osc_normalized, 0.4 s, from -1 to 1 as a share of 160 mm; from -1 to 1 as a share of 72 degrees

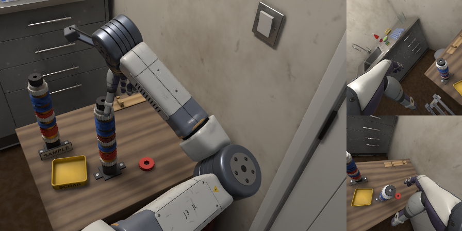R 526 -353 310, -11 20 -97, 84 -50 -20, 96, tips 15 -12 123, 24 105 124, 6 106 125, -10 40 66, -22 39 60. L 625 -8 417, 0 0 -100, -100 0 0, 96, tips 15 12 123, 21 -106 124, 4 -106 125, -13 -107 122, -28 -104 102. Base. Camera -76 -297 828, 69 -23 -68, -25 -97 7

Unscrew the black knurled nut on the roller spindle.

[0.090, 0.126, 0.074, -0.074, -0.032, -0.024, -1.00, 0.000, 0.000, 0.000, 0.000, 0.000, 0.000, 0.000, 0.000, 0.000, 0.000, 0.000, 0.000, 0.000, 0.000, 0.000, 0.000, 0.000, 0.000, 0.000, 0.000, 0.000, -1.00, 0.000, 0.000, 0.000, 0.000, 0.000, 0.000, 0.000, 0.000, 0.000, 0.000, 0.000, 0.000, 0.000, 0.000, 0.000, 0.000, 0.000, 0.000]
